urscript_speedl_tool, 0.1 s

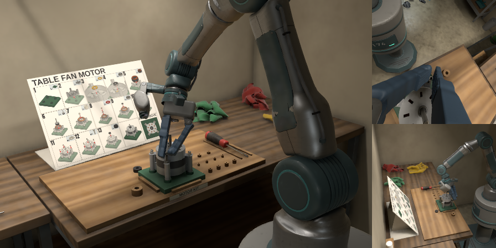R -67 455 1004, -19 82 -55, -98 -13 15, 7. Base. Camera 579, -1 35 94, 100 2 0

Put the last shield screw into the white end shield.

speedl(in_tool([-0.022, 0.009, -0.008, 0.00, 0.00, 0.00]), a=5)
rq_move(240)
set_base([0.000, 0.000, 0.00])
